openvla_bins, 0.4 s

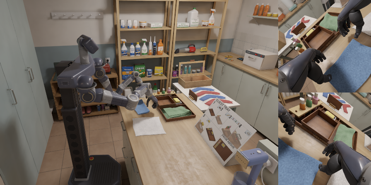R 104 124 1680, -27 83 49, 92 7 38, 38, tips 15 21 124, 21 73 125, 4 73 125, -13 74 121, -28 76 109. L 40 41 1822, -16 93 32, -99 -17 -1, 57, tips 15 -11 124, 21 -83 125, 4 -83 125, -13 -84 121, -28 -85 109. Base. Camera 927, 1 -90 -45

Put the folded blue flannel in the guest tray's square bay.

119 130 101 132 129 114 126 128 126 128 128 130 128 128 131 128 128 131 128 128 130 128 122 135 112 128 184 144 204 128 135 128 128 121 128 128 121 128 128 121 128 128 122 126 128 128 128
